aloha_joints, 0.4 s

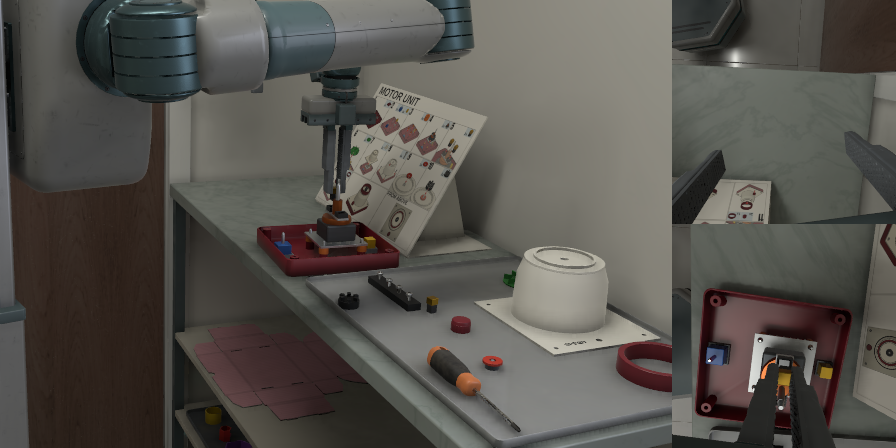R joints 95 6 -102 90 -85 78 8, 580 71 130, 0 0 -100, 96 -27 0, 13. L joints 107 62 -98 95 99 -96 33, 595 446 267, 0 0 -100, 0 100 0, 128. Torso joints 769. Base. Camera -430 -1273 554, 58 76 -28, 81 -59 5
[1.872, 1.076, -1.718, 1.660, 1.723, -1.675, 0.582, 1.00, 1.658, 0.111, -1.779, 1.569, -1.489, 1.368, 0.140, 0.10, 0.769, 0.000, 0.000, 0.000]

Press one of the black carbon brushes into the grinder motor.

[1.872, 1.076, -1.718, 1.659, 1.723, -1.675, 0.582, 1.00, 1.650, 0.109, -1.784, 1.568, -1.497, 1.362, 0.142, 0.00, 0.769, 0.000, 0.000, 0.000]
